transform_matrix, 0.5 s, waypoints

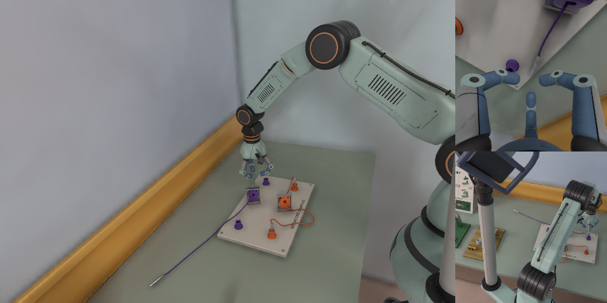R 563 82 858, 3 -3 -100, 82 57 1, 33, tips 0 -28 133, 19 11 133, -20 11 133. Base. Camera -137 689 1460, 72 -51 -47, -62 -78 -10
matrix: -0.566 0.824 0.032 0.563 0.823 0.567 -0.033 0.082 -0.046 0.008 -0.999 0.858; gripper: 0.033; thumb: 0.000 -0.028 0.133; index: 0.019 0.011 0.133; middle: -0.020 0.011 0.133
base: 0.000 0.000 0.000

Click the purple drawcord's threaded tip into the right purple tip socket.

matrix: -0.961 0.275 0.022 0.559 0.274 0.961 -0.025 0.088 -0.028 -0.018 -0.999 0.863; gripper: 0.020; thumb: 0.000 -0.019 0.133; index: 0.015 0.009 0.133; middle: -0.015 0.008 0.133
